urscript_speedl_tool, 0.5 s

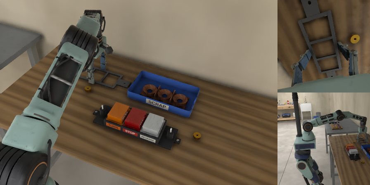R -161 783 960, -1 100 0, -39 0 -92, 99. Base. Camera 1660, 3 68 73, 100 -4 0

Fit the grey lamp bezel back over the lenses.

speedl(in_tool([0.000, 0.000, -0.031, 0.00, 0.00, 0.00]), a=5)
rq_move(89)
set_base([0.000, 0.000, 0.000])
